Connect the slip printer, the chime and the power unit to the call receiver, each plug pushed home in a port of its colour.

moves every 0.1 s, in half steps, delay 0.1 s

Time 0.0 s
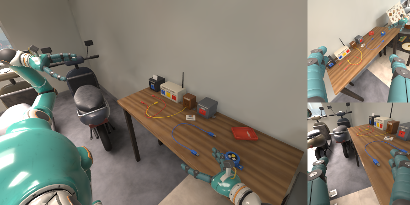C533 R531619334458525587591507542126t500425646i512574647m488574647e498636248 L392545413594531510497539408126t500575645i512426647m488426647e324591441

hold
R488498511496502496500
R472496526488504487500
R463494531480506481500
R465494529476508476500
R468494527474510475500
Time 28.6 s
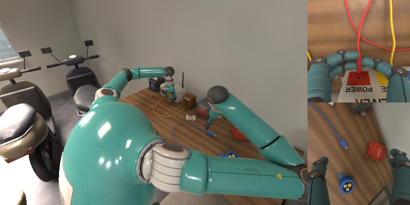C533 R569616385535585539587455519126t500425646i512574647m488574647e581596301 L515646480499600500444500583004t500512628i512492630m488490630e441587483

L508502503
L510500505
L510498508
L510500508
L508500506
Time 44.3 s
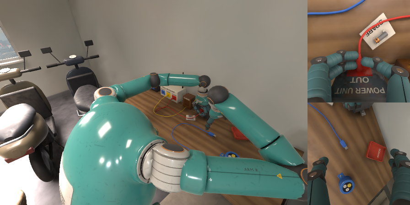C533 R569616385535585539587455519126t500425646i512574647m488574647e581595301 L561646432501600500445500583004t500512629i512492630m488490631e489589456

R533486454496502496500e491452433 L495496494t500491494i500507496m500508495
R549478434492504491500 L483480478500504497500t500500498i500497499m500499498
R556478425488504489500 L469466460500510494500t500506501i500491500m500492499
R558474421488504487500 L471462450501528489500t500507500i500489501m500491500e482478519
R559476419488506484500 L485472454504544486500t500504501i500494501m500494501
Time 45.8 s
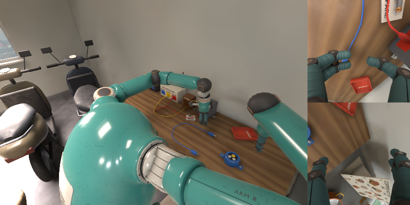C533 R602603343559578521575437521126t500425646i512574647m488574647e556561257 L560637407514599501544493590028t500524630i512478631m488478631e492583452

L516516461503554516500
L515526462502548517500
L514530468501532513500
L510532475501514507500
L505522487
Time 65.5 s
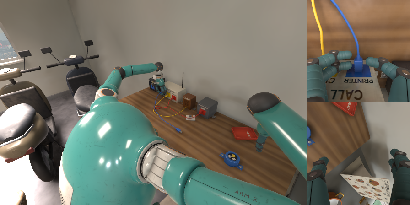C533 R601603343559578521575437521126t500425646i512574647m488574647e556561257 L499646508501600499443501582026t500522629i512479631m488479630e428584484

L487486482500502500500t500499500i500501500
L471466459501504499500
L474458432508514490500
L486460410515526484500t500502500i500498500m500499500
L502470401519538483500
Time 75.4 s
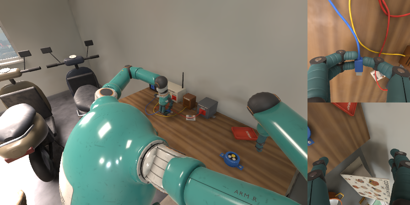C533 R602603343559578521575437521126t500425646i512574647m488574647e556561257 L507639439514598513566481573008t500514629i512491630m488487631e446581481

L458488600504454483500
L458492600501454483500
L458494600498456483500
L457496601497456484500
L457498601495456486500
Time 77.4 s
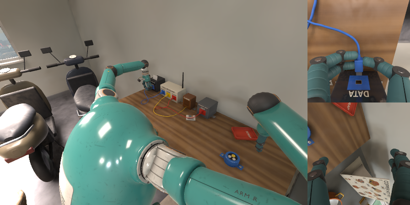C533 R602603344559578521575437521126t500425646i512574647m488574647e556561257 L470646531499600498443501582008t500514629i512491630m488487631e414580482

L501500501
hold
hold
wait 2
L501500501
L506500503
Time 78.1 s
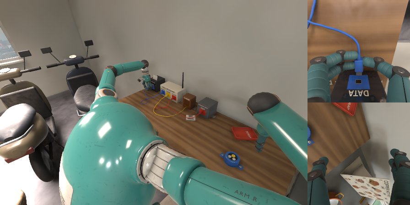C533 R601603343559578521575437521126t500425646i512574647m488574647e556561257 L470646531499600499443500582008t500514629i512491630m488487631e414580482

L507500505499502499500
L507500505
L507500505
L510502505
L508502506
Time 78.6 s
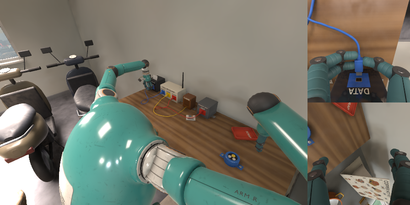C533 R601603343559578521575437521126t500425646i512574647m488574647e556561257 L471646533500600499444501583008t500514629i512491630m488487631e416581483

L508500506500502500500
L507500505
L508500506
L508500506
L508500506
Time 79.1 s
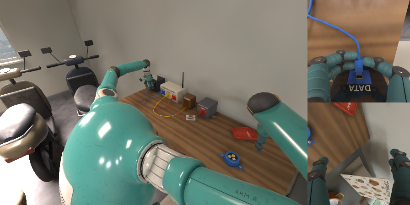C533 R601603343559578521575437521126t500425646i512574647m488574647e556561257 L474646534500600498445501583008t500514629i512491630m488487631e419582483

L507500507
L510500508
L510500508
L511500506
L512500508
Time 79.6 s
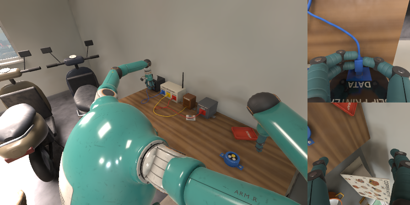C533 R601603343559578521575437521126t500425646i512574647m488574647e556561257 L475646536499600498445501583008t500514629i512491630m488487631e423583484

L514500509
L514500509
L517498509
L518498511
L517500509
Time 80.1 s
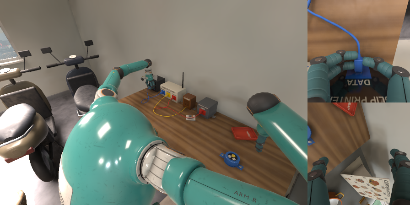C533 R601603343559578521575437521126t500425646i512574647m488574647e556561257 L476646537499600498444501583008t500514629i512491630m488487631e426584484

hold
hold
L518500511t500481487i500515491m500519489
L521500511t500480485i500516490m500520488
L519500509t500479485
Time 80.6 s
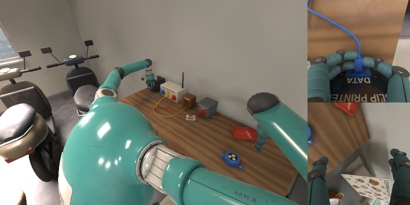C533 R601603343559578521575437521126t500425646i512574647m488574647e556561257 L477646537499600498445501583008t500514629i512491630m488487631e426584484

L519498509m500521488
L521498511
L522500512
hold
hold
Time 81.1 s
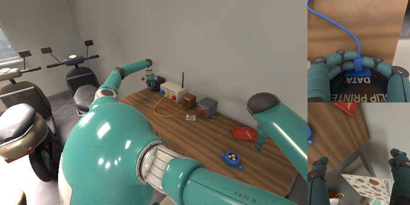C533 R601603343559578521575437521126t500425646i512574647m488574647e556561257 L477646538499600498444501583008t500513629i512491630m488487631e428585484

hold
L510500502
L499498493
L496500493
hold
hold
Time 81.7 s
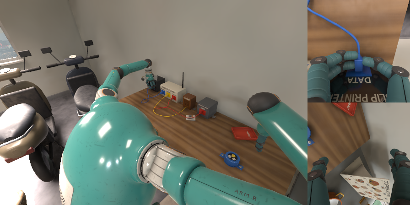C533 R602603344559578521575437521126t500425646i512574647m488574647e556561257 L477646537500600499445501583008t500514630i512491630m488487631e424584484

hold
L499500496
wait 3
L499498499500500500500
hold
hold
L499500499
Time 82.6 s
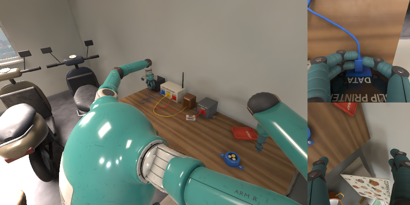C533 R602603344559578521575437521126t500425646i512574647m488574647e556561257 L477646537500600499444501583008t500514630i512491630m488487632e425584484

L500500500
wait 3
Li500516490
Lt500484488i500511493m500516491
Lt500496496i500500498m500504496
Lt500506500i500490500m500494498
Lt500508501i500489501m500492499
Lt500508501i500489501m500492500
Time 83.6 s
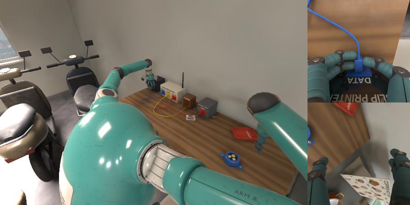C533 R602603343559578521575437521126t500425646i512574647m488574647e556561257 L477646537500600499444501583011t500515629i512489630m488486631e425584484

Lt500504500i500495501m500495501
Lt500501499m500499500
L499498499
L484484485t500499500
L469468472503500500500
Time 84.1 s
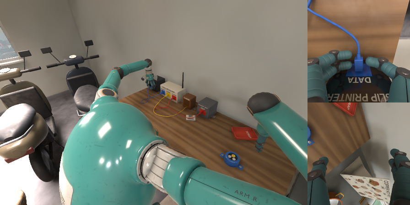C533 R602603343559578521575437521126t500425646i512574647m488574647e556561257 L477646537500600499444501583025t500522629i512479631m488479631e425584484

L462460470516498497500
L466462471526496493500
L470468473530494492500
L473472473532494490500
L474472475534494490500
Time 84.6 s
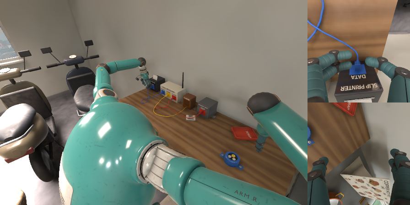C533 R601603343559578521575437521126t500425646i512574647m488574647e556561257 L468636530505598519441487580024t500521630i512479631m488480630e404574479

L474472475534494490500
L474472475532496490500
L474474475532496490500
L473474476533496489500
L473476476532496487500
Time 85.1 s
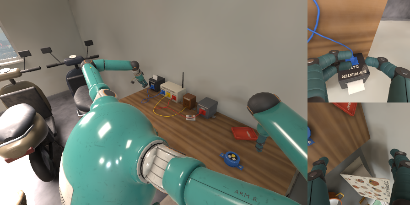C533 R602603343559578521575437521126t500425646i512574647m488574647e556561257 L461628524512586549436469570024t500521630i512479631m488480630e387563468

L474474475525496491500
L477478478516498494500
L485486487510498496500
hold
L499500501500500500500
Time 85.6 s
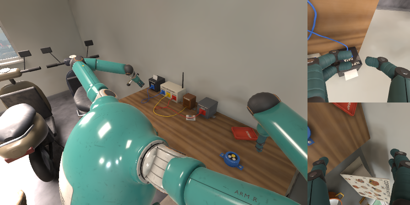C533 R601603343559578521575437521126t500425646i512574647m488574647e556561257 L456623519516575564432462562024t500521630i512479631m488480630e379555458

hold
hold
hold
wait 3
L499500501
hold
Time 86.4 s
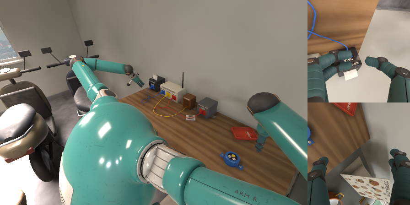C533 R601603343559578521575437521126t500425646i512574647m488574647e556561257 L455623519516576563432462562024t500521630i512479631m488480630e378555458

hold
hold
hold
hold
hold
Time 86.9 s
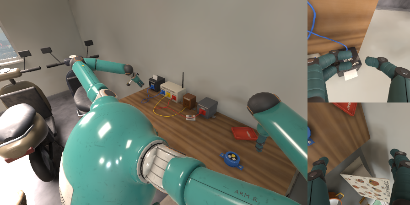C533 R601603343559578521575437521126t500425646i512574647m488574647e556561257 L455623519516576563432462562024t500521630i512479631m488480630e378555458

hold
hold
hold
hold
hold
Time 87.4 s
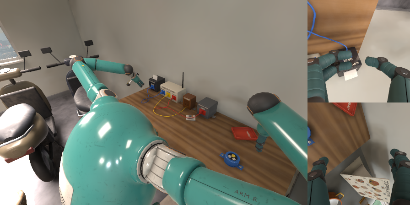C533 R601603343559578521575437521126t500425646i512574647m488574647e556561257 L455623519516576563432462562024t500521630i512479631m488480630e378555458

done
